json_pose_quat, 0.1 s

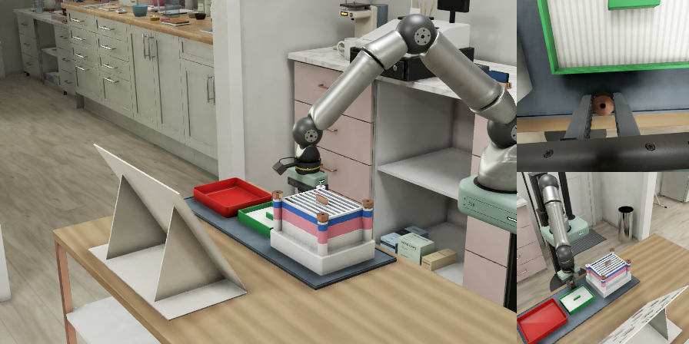R 553 -216 24, 0 0 -100, 3 -100 0, 24. Base. Camera 1656 1224 771, -52 -79 -33, -83 56 -2
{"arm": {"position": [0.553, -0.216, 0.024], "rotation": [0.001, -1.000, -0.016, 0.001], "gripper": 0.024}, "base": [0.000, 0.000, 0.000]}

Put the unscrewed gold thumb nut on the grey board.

{"arm": {"position": [0.553, -0.216, 0.022], "rotation": [0.001, -1.000, -0.017, 0.001], "gripper": 0.038}}
